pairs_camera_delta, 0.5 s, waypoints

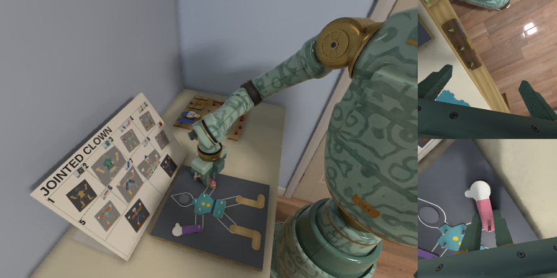R 0 130 675, -2 72 69, 63 -53 57, 20. L 212 307 297, -1 72 69, 53 59 -61, 110. Base. Camera 603, 1 -72 -69

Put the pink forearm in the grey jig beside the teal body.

R: position x=+1 y=+3 z=+3 rotation rx=-0.5 ry=+0.4 rz=-0.4 grip=-2 | L: position x=+0 y=+0 z=+0 | base forward=+0 left=+0 turn_left=+0.0
